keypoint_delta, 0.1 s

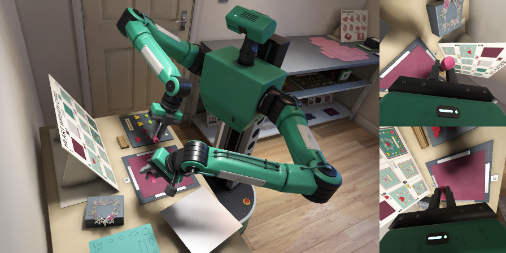R -35 670 773, -30 93 -20, 90 34 28, 15. L -47 671 587, -64 72 28, -71 -69 14, 17. Base. Camera 1666, 9 62 78, 99 -14 0

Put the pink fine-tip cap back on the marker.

R500500500514504504486494496 L537518516502472538475452551 B500500500
